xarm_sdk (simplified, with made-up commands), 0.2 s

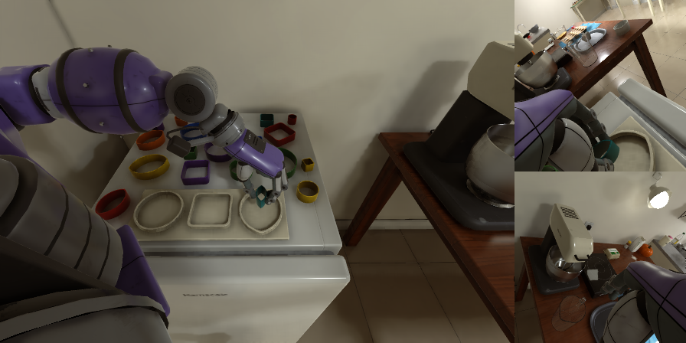R 468 -201 426, 0 0 -100, 100 0 0, 96, tips 15 -12 123, 21 106 124, 4 106 125, -13 107 122. L 339 265 66, 0 0 -100, -64 77 0, 16, tips 15 -31 124, 24 -63 125, 6 -62 125, -10 -42 56. Base. Head 50 45. Camera 157 62 401, 46 54 -70, 76 -65 0
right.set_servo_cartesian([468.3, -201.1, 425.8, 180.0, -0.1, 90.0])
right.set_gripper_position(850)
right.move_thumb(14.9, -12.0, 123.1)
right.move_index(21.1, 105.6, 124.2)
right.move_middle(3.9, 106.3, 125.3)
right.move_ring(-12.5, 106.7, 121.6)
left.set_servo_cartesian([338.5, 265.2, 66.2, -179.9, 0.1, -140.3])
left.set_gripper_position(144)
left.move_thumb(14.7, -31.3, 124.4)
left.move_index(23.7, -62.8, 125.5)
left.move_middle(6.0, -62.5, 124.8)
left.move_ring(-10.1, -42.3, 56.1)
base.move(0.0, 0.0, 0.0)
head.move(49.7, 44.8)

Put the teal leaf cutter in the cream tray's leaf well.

right.set_servo_cartesian([468.3, -201.2, 425.7, 180.0, -0.1, 90.0])
left.set_servo_cartesian([338.2, 264.8, 63.7, -179.9, 0.1, -139.6])
left.set_gripper_position(15)
left.move_thumb(15.7, -40.7, 121.9)
left.move_index(23.0, -57.3, 123.5)
left.move_middle(5.9, -59.4, 124.2)
left.move_ring(-10.0, -42.3, 56.0)
base.move(0.1, -0.1, 0.0)
head.move(49.6, 44.7)
